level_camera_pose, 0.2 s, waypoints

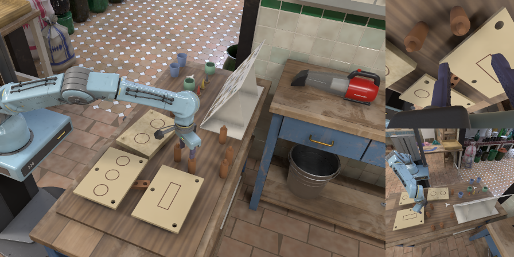R 1 893 870, -1 100 0, 57 0 -82, 50. Base. Camera 1049, 3 68 73, 100 -4 0
R500723468499600500557500418050 B500500500

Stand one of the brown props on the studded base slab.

R505727470500600500562500421050
